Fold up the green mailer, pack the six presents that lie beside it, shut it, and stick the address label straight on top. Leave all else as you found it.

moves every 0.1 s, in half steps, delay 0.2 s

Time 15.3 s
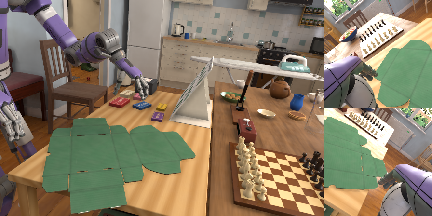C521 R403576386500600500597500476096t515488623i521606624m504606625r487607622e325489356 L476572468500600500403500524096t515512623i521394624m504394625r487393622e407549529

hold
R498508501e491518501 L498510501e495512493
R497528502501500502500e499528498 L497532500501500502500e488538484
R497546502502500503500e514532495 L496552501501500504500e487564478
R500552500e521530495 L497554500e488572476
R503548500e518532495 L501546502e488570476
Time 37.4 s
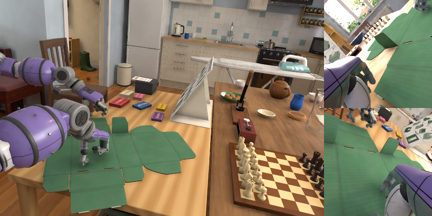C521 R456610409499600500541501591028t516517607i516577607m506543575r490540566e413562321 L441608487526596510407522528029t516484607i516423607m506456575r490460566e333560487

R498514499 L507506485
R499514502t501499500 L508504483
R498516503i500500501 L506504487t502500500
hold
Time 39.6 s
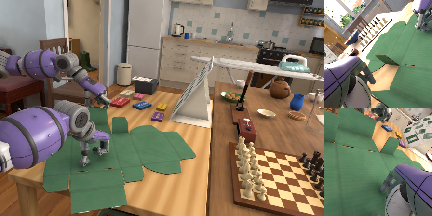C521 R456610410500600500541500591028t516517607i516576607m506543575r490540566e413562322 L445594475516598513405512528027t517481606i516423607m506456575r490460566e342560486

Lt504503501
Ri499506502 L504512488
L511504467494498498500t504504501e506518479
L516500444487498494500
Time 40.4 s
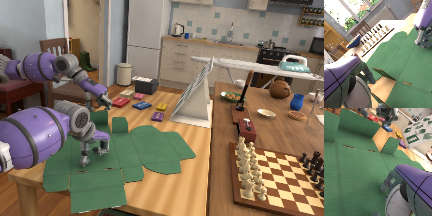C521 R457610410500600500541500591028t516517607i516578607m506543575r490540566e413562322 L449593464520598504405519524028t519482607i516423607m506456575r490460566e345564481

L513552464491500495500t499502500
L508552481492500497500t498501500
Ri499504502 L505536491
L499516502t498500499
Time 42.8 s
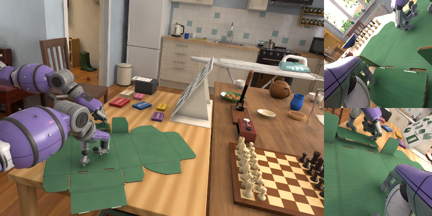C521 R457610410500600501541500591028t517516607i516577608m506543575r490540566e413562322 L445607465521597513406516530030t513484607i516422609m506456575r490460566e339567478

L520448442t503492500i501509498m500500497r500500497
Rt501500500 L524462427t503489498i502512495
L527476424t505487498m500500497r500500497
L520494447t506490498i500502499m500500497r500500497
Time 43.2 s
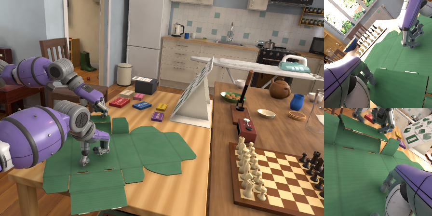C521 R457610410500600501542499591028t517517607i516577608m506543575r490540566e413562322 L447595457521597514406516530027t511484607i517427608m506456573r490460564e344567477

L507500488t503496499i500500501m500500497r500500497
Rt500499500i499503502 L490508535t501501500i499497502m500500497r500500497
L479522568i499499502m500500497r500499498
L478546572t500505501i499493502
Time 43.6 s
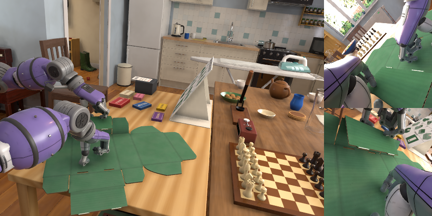C521 R457610410500600501541499591028t517517607i516577608m506543575r490540566e413562322 L450593449521597513406517530014t516474605i518432605m506456569r490460561e350570472

R496514499 L481564562t501500501i500500502r500499500
R497504498 L486572543m500500502r500500502
R507494491499500502500t500499500 L492556527499500502500t501498500m500500503
R541484474501508496500 L494502521492504504500i500501501m500500503r500501503
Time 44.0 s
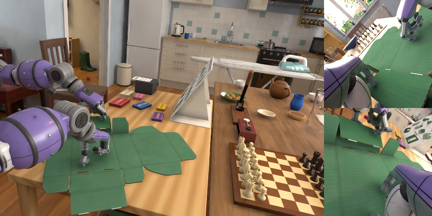C521 R457610410500600501542499591028t517517607i516577608m506543575r490540566e413562322 L446602463521597513406517530019t516476607i517430606m506456567r490459559e341567478

R576476459503514487500t499500500i500501500 L495444519489504507500m500500502
R591480450502518484500i500498498 L497400513493502505500t500504500i499493501m500500502r500500502
R599486446502518484500i501497498 L504386501t500506500m500500504r500500504
R599488446504518482500 L523414480498500506500t499507500i499494500m500500504
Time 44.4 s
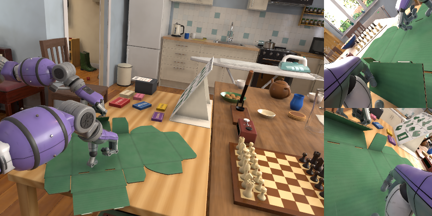C521 R467607404505600502547496588030t516516607i515580609m506543575r490540566e414560320 L444599467519598507406516531017t516476606i517431607m506456570r490460563e340564482

R598490448504520482500 L543452462497500510500
R595498448505520484500 L554488451496500512500t500502500i500499500
R586502453504518485500 L557508451497500510500
R552502473 L553530455497500510500
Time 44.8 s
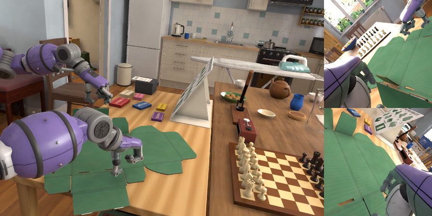C521 R488604393517599503558488580029t516516607i516577607m506543575r490540566e416557317 L450584462514599505406512531028t516483607i516423608m506456574r490460566e349560485

L548544462497500508500
R500500500500500497500 L547552463498498506500
L545550462498498506500
L545548459498500506500
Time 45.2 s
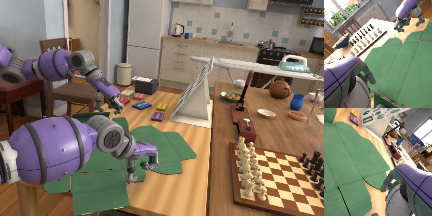C521 R498604388522598503562484576029t516516607i516577607m506543575r490540566e418556319 L461591453507600503405506530028t516483607i516423608m506456574r490460566e363561477

L544548458498500506500
L540552460498500506500
L534550463498498506500
L519530479t500501500
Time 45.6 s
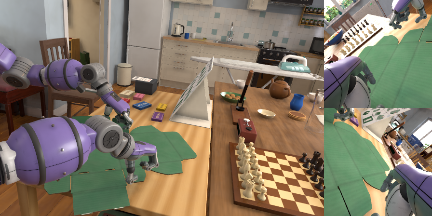C521 R498604388523597503562483576029t516516607i516577607m506543575r490540566e418556318 L470601444502600501405501530028t516483607i516423608m506456574r490460566e373561467

L508510493
hold
hold
hold
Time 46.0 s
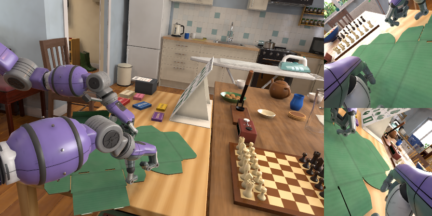C521 R498604388523597503562483576029t516516607i516577607m506543575r490540566e418556318 L474606441500600500404500529029t516484607i516423608m506456574r490460566e379561461

hold
L499500502
L500500503
hold
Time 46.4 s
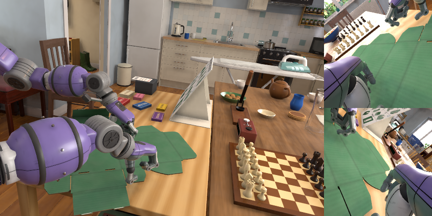C521 R498604388523597503562483576029t516516607i516577607m506543575r490540566e418556318 L474606441500600501404500529029t516484607i516423608m506456574r490460566e378561461

hold
hold
R507518498 L502516497
R511532496500498500500 L505530494500498500500
R510530497 L504532495
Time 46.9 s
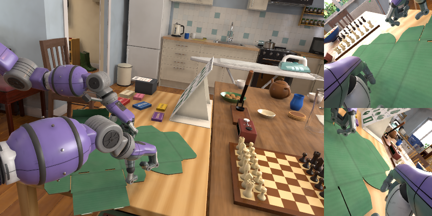C521 R498604388523597503562483576029t516516607i516577607m506543575r490540566e418556318 L474606441500600500404500529029t516484607i516423608m506456574r490460566e378561461

R503518502 L501520498
R497508510 L499516502t500499500
R495504516
R498504516t501500500 L501516498
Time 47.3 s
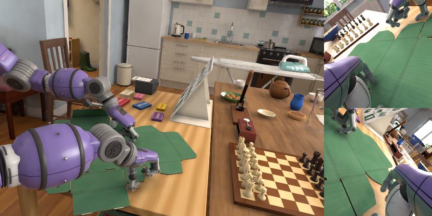C521 R499610388523597503562483577029t516516607i516577607m506543575r490540566e418557321 L475610440500600500404500528029t516484607i516423607m506456574r490460566e379561460

R498504512 L501516496
Li499499501
hold
Rt504501500
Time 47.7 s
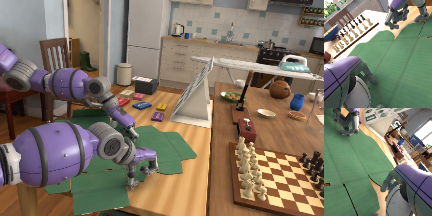C521 R498610390523597503562483577029t514516607i516577607m506543575r490540566e418557322 L475610440500600501404500528028t516483607i516424607m506456574r490460566e379561459

Lt501501500
R501502506 Li499498501
R502494507t505501500e505494497
R501482508 Li499497501
R500464513499500502500t505501499
R495452522495502506500
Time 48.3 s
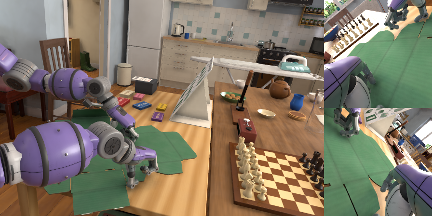C521 R498609390523597503561484577029t515516607i516577607m506543575r490540566e418557322 L475610440500600501404500528028t515483607i516424607m506456574r490460566e379561459

R492448539494502508500 Lt502500500
R486452556493502509500t505501499
R481466566498502509500t506501499 Li499497501
R478484572508502506500
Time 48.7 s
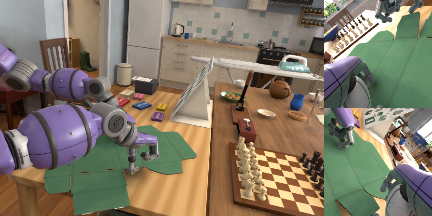C521 R497599394519598499562489577029t514516607i516577607m506543575r490540566e421554322 L475610440500600501404500528029t515483607i516423607m506456574r490460566e379561459

R477504571522502502500 Lt503501500
R480522563529504495500 Li499498502
R483540553524502496500t501497500
R486544550517500498500t500497500
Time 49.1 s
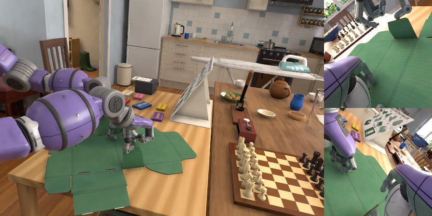C521 R492594409516598507563484576026t520519606i516577607m506543575r490540566e423554330 L475610440501600500404500528029t515483606i516422607m506456574r490460566e379561459

R488546541512500502500t499498500
R491544531509502502500t498498500
R496528515t498498500
R500508503503500500500t498499500
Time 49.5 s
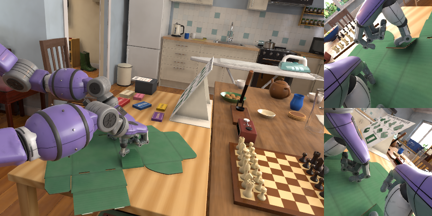C521 R489603419516597518564475573028t519517607i516577607m506543575r490540566e418560335 L475610440501600500404501528029t516483607i516423607m506456574r490460566e379561459

R505472491t498499500
R506444477500500500500 L492514497
R487440452496500499500t499500500 L461496484t503502501
R461458430493498499500 L426478471
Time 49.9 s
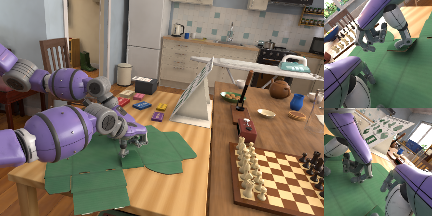C521 R489602419517597520564474572029t517516607i516577607m506543575r490540566e417561336 L475610440501600500404501528029t516483607i516423607m506456574r490460566e379561459

R433484421491498498500t500501500 L397476466t499500500
R417508421491500498500e451508405 L385486465i500502499
R417524418490500497500 L381494467
R423526411490498497500 L380492468t499499500
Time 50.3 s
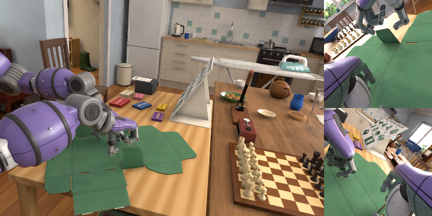C521 R479595404518597515563477574029t516516607i516577607m506543575r490540566e414561320 L459607434501600501404500528031t518484607i515420609m506456574r490460566e368567463

R427524406490498497500 L384496466i500501499
R427524406490498497500 L395504465
R426530410490498497500 L433506475
R431536422490498500500
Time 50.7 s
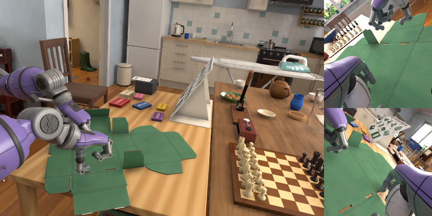C521 R463599385521597509562480576028t516517607i516577607m506543575r490540566e402560300 L435606427501600501404501528029t516483607i516423608m506456574r490460566e349573467

R459524455493500499500
R485512483
hold
hold
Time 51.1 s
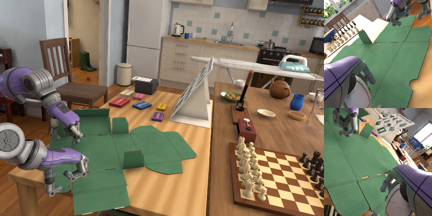C521 R452604372523597504561483577028t516517607i516577607m506543575r490540566e391555286 L429606425500600501404500528029t516483607i516423607m506456574r490460566e342574467

R493520499514496496500 L497516500
R487536500529492490500 L496530499
R486536502533492488500 L496532499
R489524507527492488500 L498522499
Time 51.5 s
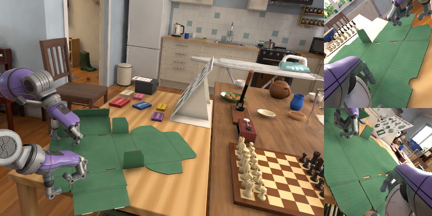C521 R451607372525596510560476577028t516517607i516577607m506543575r490540566e389555285 L429608425500600500404500528029t516483607i516423607m506456574r490460566e342574467

R491514518516496492500
R493504525506498499500 L500516500
R496486525497500508500 Lt500501500i500500501
R499472517490502513500
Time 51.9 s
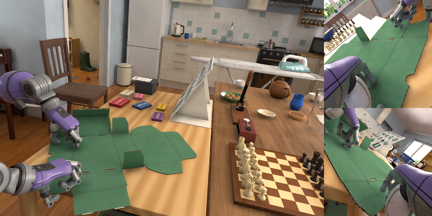C521 R449611375530591527554460574028t516517607i516577607m506543575r490540566e382557284 L429610425500600501404500528028t516483607i516423607m506456574r490460566e341575466

R500458516487502513500
R497450520489502514500
R495452529489504514500
R494458536487508510500t500500499
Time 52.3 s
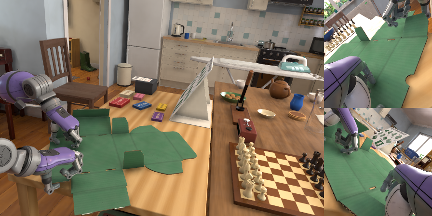C521 R448604379523595520558470576029t516516607i516577607m506543575r490540566e387556285 L429610425500600501404500528029t516483607i516423607m506456574r490460566e341575466

R494464546478508508500
R493474553475504509500
R490488558493502502500
R485506557517502495500 Lt500501501
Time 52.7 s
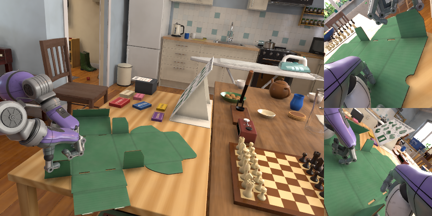C521 R446596387517598507563484576029t516516607i516577607m506543575r490540566e393560293 L429610425500600501404500528029t516483607i516423607m506456574r490460566e341575466

R480526553521502496500
R484540549516500500500e476528527 L499516502i500499502
R489546540510500503500e483522522
R492546529510500503500
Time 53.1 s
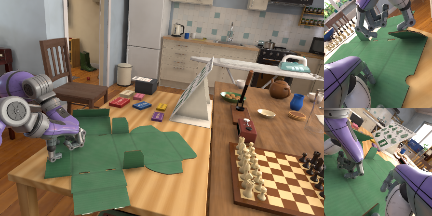C521 R442599399518597515564477574028t516517607i516577607m506543575r490540566e393567303 L429610425500600501404500528029t516483607i516423607m506456574r490460566e341575466

R495530516 Lt500501500
R499506504
R505472491t501500500
R511440476 L505512504i499498501
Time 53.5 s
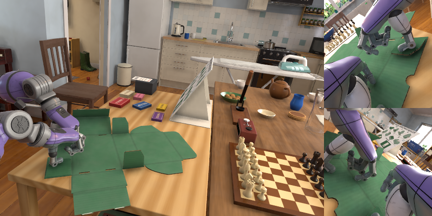C521 R441606404516597520564474573028t516517607i516577607m506543575r490540566e389571307 L429610425501600500404500528029t516484607i516423608m506456574r490460566e341575466

R523420455498500499500 L534494512502510501500
R537422437496498499500 L571476523502522501500
R562456429492498497500 L596474533500530500500
R578500427492498494500 L596486533498530499500t500499500i500501499
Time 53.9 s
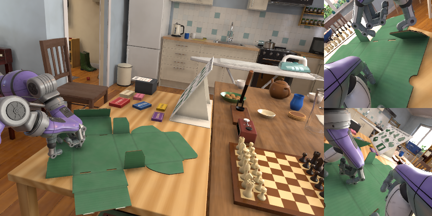C521 R444593397517597519564474573028t517517607i516577607m506543575r490540566e393567302 L434609426500600501406499533030t516484607i516422608m506456574r490460566e343574467

R588526424492498494500 L564492523498520499500
R588536422492498494500
R586536418492498494500 L502500501
R579536420494498495500
